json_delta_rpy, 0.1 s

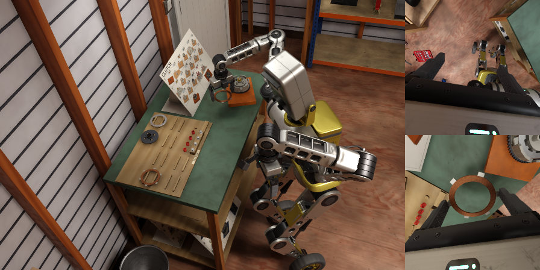R 213 -486 138, 0 1 -100, -98 -22 0, 107. L 283 287 466, 0 0 -100, 0 -100 0, 110. Base. Camera 573 967 1527, -10 -66 -75, -96 26 -10

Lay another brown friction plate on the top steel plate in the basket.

{"right": {"position": {"x": -17.5, "y": -16.3, "z": 4.1}, "rotation": {"roll": -0.3, "pitch": 0.2, "yaw": 0.9}, "grip": 0.96}}
